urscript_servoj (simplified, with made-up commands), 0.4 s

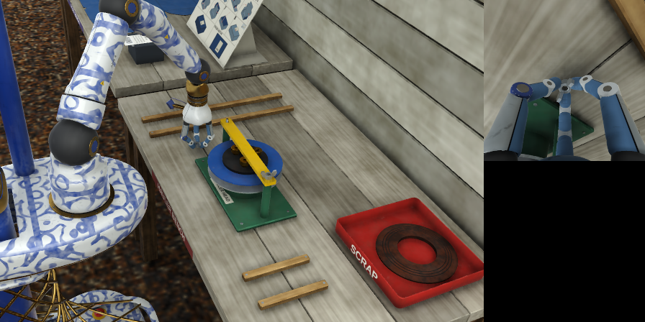R joints -51 39 -25 108 25 39 -4, 444 229 29, 0 0 -100, 97 25 0, 14, tips 0 -14 146, 13 9 145, -12 9 145. Torso joints 494. Base. Camera -40 -1127 1063, 34 72 -61, 92 -39 6
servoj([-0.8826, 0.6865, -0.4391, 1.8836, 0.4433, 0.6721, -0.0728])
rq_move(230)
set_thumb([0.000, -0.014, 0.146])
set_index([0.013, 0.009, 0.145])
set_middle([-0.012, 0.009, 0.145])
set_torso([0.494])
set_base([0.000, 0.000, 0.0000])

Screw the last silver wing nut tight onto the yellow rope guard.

servoj([-0.9363, 0.5476, -0.5083, 1.8544, 0.3460, 0.8312, 0.0038])
rq_move(255)
set_thumb([0.000, -0.001, 0.139])
set_index([0.005, -0.003, 0.139])
set_middle([-0.004, 0.000, 0.139])
set_base([0.000, 0.000, -0.0004])
